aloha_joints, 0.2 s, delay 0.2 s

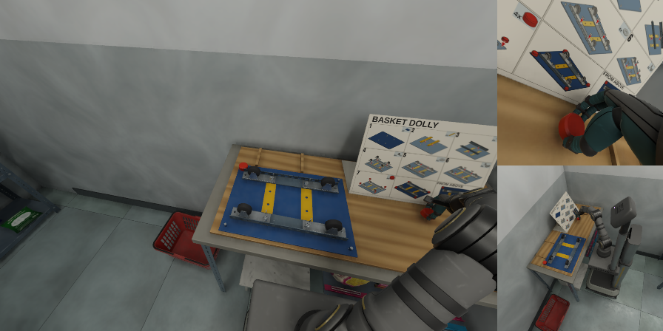R joints 44 34 -2 86 25 26 -35, 477 -374 921, 0 0 -100, 87 -50 0, 30, tips 12 17 104, 22 59 105, 5 59 105. Torso joints 520. Base. Head 11 45. Camera 19 173 1495, 69 14 -71, 19 -98 0
[0.772, 0.599, -0.043, 1.506, 0.441, 0.445, -0.617, 0.37, 0.012, 0.017, 0.104, 0.022, 0.059, 0.105, 0.005, 0.059, 0.105, 0.520, 0.000, 0.000, 0.000, 0.194, 0.786]

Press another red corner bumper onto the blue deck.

[0.643, 0.395, -0.035, 1.745, 0.400, 0.398, -0.553, 0.18, 0.015, 0.044, 0.096, 0.019, 0.043, 0.100, 0.005, 0.045, 0.100, 0.520, 0.000, 0.000, 0.000, 0.194, 0.786]
